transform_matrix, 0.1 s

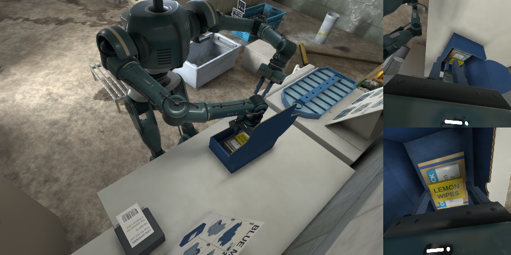R 511 52 63, 1 -1 -100, -98 19 -1, 87. L 437 226 180, 1 -49 -87, 100 1 1, 26. Base. Camera 729 -523 802, -44 47 -77, 70 72 4
right matrix: -0.190 -0.982 0.010 0.511 -0.982 0.190 -0.010 0.052 0.008 -0.011 -1.000 0.063; gripper: 0.087
left matrix: -0.003 1.000 0.009 0.437 0.871 0.007 -0.492 0.226 -0.492 0.007 -0.871 0.180; gripper: 0.026
base: 0.000 0.000 0.000

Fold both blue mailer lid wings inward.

right matrix: -0.190 -0.982 0.010 0.511 -0.982 0.190 -0.010 0.052 0.008 -0.012 -1.000 0.064; gripper: 0.089
